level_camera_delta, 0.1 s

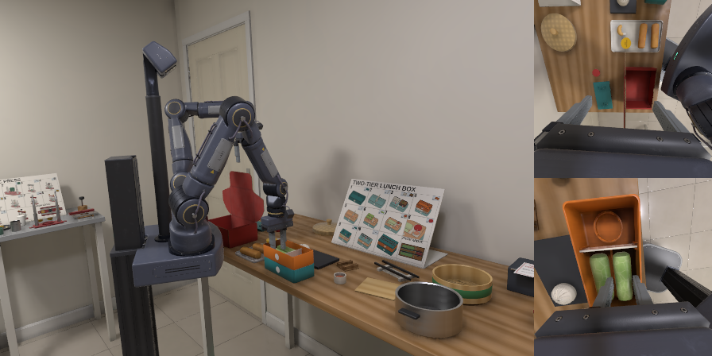R 17 468 1298, 0 100 1, -82 0 -57, 34. L -88 179 1687, 0 100 0, -83 0 -56, 110. Base. Camera 559, -1 16 99, 100 5 0

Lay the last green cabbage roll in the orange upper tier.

R501501500500500500491 L500500500 B500500500
